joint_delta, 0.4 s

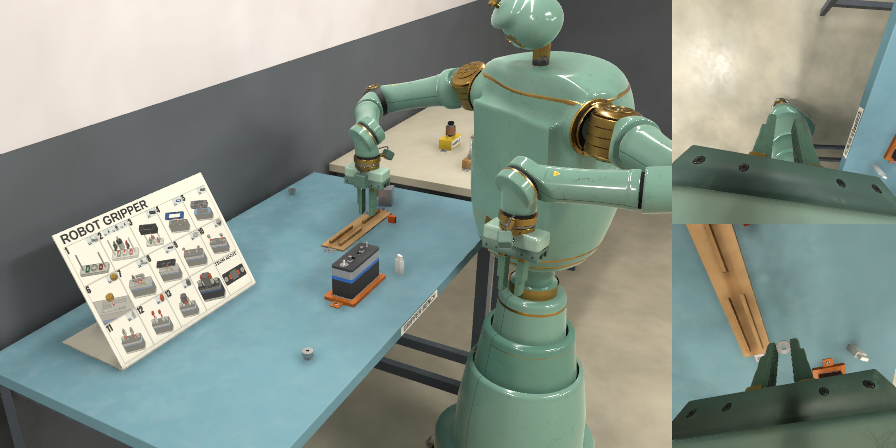R joints 63 63 -72 128 107 -110 63, 354 -268 110, 0 -1 -100, -56 83 -1, 19. L joints 100 76 -98 126 121 -104 -74, 364 340 187, 1 0 -100, 41 -91 0, 23. Torso joints 381. Base. Camera 1147 1261 845, -38 -83 -41, -91 42 -2

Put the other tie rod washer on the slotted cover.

R598321455410567423627491 L500501500500500501499500 B500500500
